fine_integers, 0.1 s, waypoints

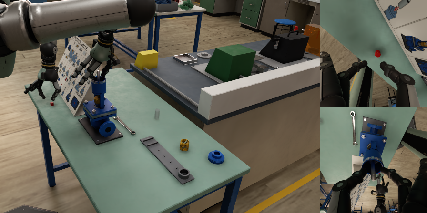R 436 -6 264, -9 25 -96, -97 -26 2, 31, tips 0 -25 145, 23 102 130, 0 24 147, -23 102 130. L 301 292 52, -14 -9 -99, 70 -71 -4, 29, tips 0 24 145, 23 -100 131, 0 -22 146, -23 -103 129. Base. Camera -9 -1039 778, 51 70 -50, 83 -56 7
43634,-613,26450,-23608,18132,3375,3097,0,-2485,14486,2303,10172,12966,0,2382,14662,-2303,10189,12972,30133,29203,5208,28678,11850,-2612,2919,0,2448,14470,2303,-10042,13116,0,-2241,14647,-2303,-10281,12880,0,0,0

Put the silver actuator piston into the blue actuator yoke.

43662,-678,28121,-23606,18134,3374,3929,0,-3186,14485,2303,10148,12956,0,2882,14662,-2303,10210,12958,30139,29244,5192,28681,11852,-2608,2957,0,2514,14444,2303,-10355,12807,0,-2278,14656,-2303,-10221,12895,-9,31,2
